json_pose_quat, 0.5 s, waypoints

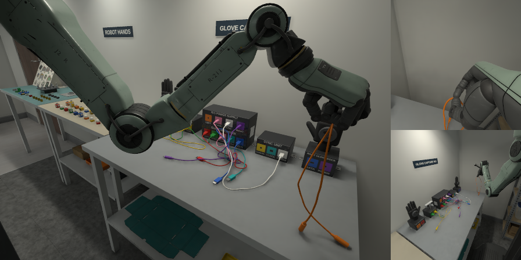R 445 -569 302, 40 -12 -91, -10 -99 9, 0, tips 22 46 129, 25 63 131, 8 53 77, -14 51 69. Base. Camera -70 -559 467, 74 53 -40, 59 -81 1
{"arm": {"position": [0.445, -0.569, 0.302], "rotation": [0.055, 0.976, -0.040, 0.206], "gripper": 0.000, "thumb": [0.022, 0.046, 0.129], "index": [0.025, 0.063, 0.131], "middle": [0.008, 0.053, 0.077], "ring": [-0.014, 0.051, 0.069]}, "base": [0.000, 0.000, 0.000]}

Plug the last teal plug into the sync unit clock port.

{"arm": {"position": [0.424, -0.522, 0.204], "rotation": [0.035, 0.979, -0.082, 0.182], "thumb": [0.022, 0.051, 0.127], "index": [0.026, 0.059, 0.129], "middle": [0.008, 0.053, 0.078], "ring": [-0.014, 0.051, 0.070]}}
